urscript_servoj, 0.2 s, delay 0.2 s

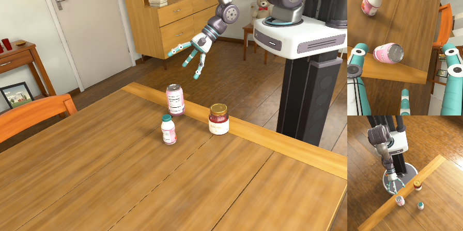R joints -4 42 145 -56 60, 461 32 202, 76 6 -65, 39 -83 39, 119, tips 0 -69 123, 60 34 123, -60 34 123. Torso joints 708. Camera 644 865 563, -12 -82 -56, -97 22 -12
servoj([-0.0780, 0.7317, 2.5239, -0.9789, 1.0401])
rq_move(0)
set_thumb([0.000, -0.069, 0.123])
set_index([0.060, 0.034, 0.123])
set_middle([-0.060, 0.034, 0.123])
set_torso([0.708])

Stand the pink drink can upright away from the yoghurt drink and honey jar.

halt
